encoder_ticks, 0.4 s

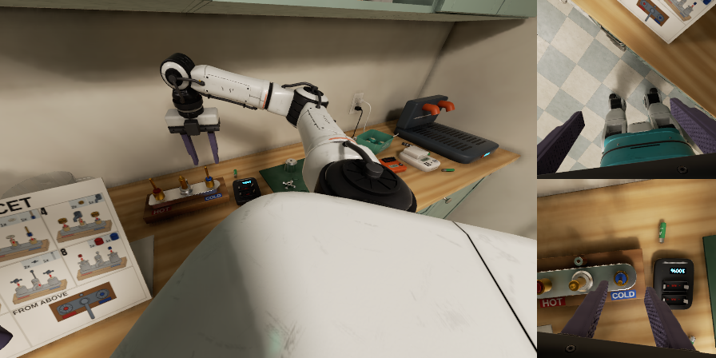R joints 93 74 -78 94 -97 103 82, 449 -486 170, 7 -13 -99, -90 -44 -1, 55. L joints 126 19 -81 103 -51 100 -89, 304 29 324, 0 0 -100, 0 -100 0, 128. Torso joints 395. Base. Head -71 39. Camera 97 -81 495, 25 -73 -63, -95 -32 0
3106,2894,1160,3121,949,3224,2980,55,3482,2262,1122,3221,1462,3185,1030,128,395,0,0,2048,1236,2496

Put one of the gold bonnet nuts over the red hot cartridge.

3088,3114,1189,3230,992,3226,2875,55,3483,2262,1122,3222,1462,3185,1031,128,395,0,0,2048,1236,2496
